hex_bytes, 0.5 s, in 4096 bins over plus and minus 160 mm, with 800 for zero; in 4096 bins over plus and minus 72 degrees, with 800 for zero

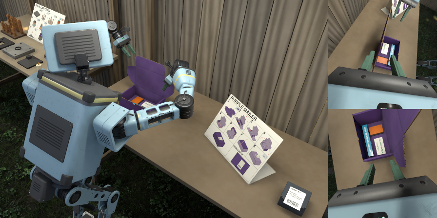R 58 1095 1589, -34 89 31, 59 -5 81, 44. L -173 1004 1816, 62 67 -41, -51 -6 -86, 44. Base. Camera 1324, 2 62 78, 100 -4 0

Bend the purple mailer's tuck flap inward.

683B1170C87C97682399E86C7927FB7D282F84A987800800800
